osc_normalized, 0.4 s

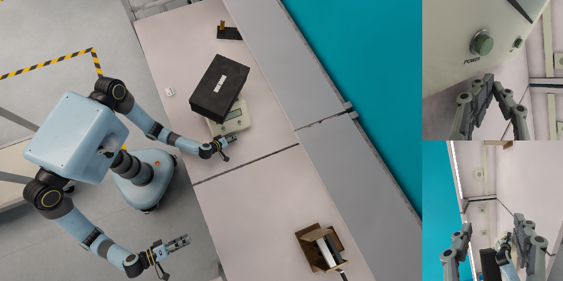R 591 -188 1045, 66 72 -23, -16 -17 -97, 62. L 592 392 838, 46 76 -46, 50 21 84, 0. Camera 649 -56 2103, -13 28 -95, 92 40 -1

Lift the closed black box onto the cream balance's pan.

[0.000, -0.005, 0.000, 0.000, 0.000, 0.000, -0.20, -0.078, 0.026, -0.001, -0.002, 0.000, 0.033, 1.00]
